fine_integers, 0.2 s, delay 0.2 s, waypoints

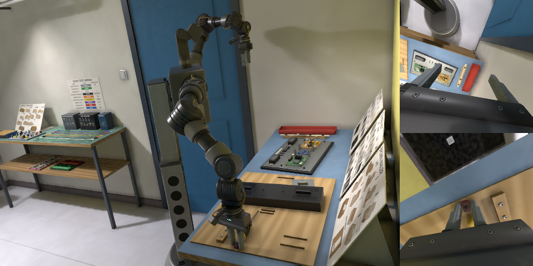R 118 -792 26, 0 0 -100, -72 70 0, 24. L 430 290 509, 0 0 -100, 44 90 0, 110. Base. Camera 25 -1750 738, 2 95 -30, 99 -7 -15
11822,-79213,2579,-12256,28899,-23,2376,42976,28966,50912,-7057,-30605,-25,11000,0,0,0

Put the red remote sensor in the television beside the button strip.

11799,-79255,2633,-12260,28901,-29,0,43010,28952,50899,-7057,-30601,-23,11000,-1,-1,-5
